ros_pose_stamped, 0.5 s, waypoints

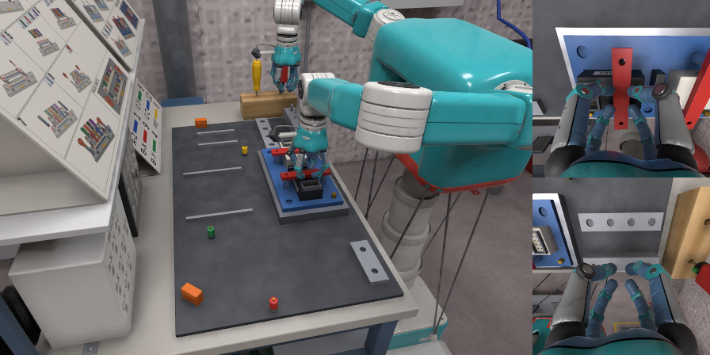R 344 -269 171, 0 0 -100, -72 -70 0, 21, tips 0 -17 123, 17 0 123, 0 17 123, -17 0 123. L 369 54 91, 3 -1 -100, 71 -71 3, 28, tips 0 20 120, 21 0 122, 0 -21 122, -22 0 122. Base. Camera 625 780 636, -17 -79 -60, -98 21 1
right_pose: {position: {x: 0.3444, y: -0.2691, z: 0.1706}, orientation: {x: 0.921, y: -0.389, z: 0.001, w: 0.000}}
right_gripper: {position: 0.0208}
right_thumb: {thumb_x: 0.0000, thumb_y: -0.0174, thumb_z: 0.1229}
right_index: {index_x: 0.0168, index_y: 0.0000, index_z: 0.1228}
right_middle: {middle_x: 0.0000, middle_y: 0.0169, middle_z: 0.1231}
right_ring: {ring_x: -0.0167, ring_y: 0.0000, ring_z: 0.1229}
left_pose: {position: {x: 0.3690, y: 0.0545, z: 0.0913}, orientation: {x: 0.924, y: 0.382, z: 0.014, w: 0.011}}
left_gripper: {position: 0.0279}
left_thumb: {thumb_x: 0.0000, thumb_y: 0.0198, thumb_z: 0.1204}
left_index: {index_x: 0.0211, index_y: 0.0000, index_z: 0.1221}
left_middle: {middle_x: 0.0000, middle_y: -0.0215, middle_z: 0.1219}
left_ring: {ring_x: -0.0220, ring_y: 0.0000, ring_z: 0.1224}
base: {forward: 0.0000, left: 0.0000, turn_left: 0.000}

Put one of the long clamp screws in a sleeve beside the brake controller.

right_pose: {position: {x: 0.3041, y: -0.2010, z: 0.1226}, orientation: {x: 0.923, y: -0.385, z: 0.001, w: 0.000}}
right_gripper: {position: 0.0211}
right_thumb: {thumb_x: 0.0000, thumb_y: -0.0177, thumb_z: 0.1227}
right_index: {index_x: 0.0168, index_y: 0.0000, index_z: 0.1224}
right_middle: {middle_x: 0.0000, middle_y: 0.0168, middle_z: 0.1227}
right_ring: {ring_x: -0.0167, ring_y: 0.0000, ring_z: 0.1225}
left_pose: {position: {x: 0.3684, y: 0.0562, z: 0.1019}, orientation: {x: 0.924, y: 0.382, z: 0.013, w: 0.011}}
left_gripper: {position: 0.0453}
left_thumb: {thumb_x: 0.0000, thumb_y: 0.0297, thumb_z: 0.1230}
left_index: {index_x: 0.0291, index_y: 0.0000, index_z: 0.1229}
left_middle: {middle_x: 0.0000, middle_y: -0.0290, middle_z: 0.1239}
left_ring: {ring_x: -0.0291, ring_y: 0.0000, ring_z: 0.1230}
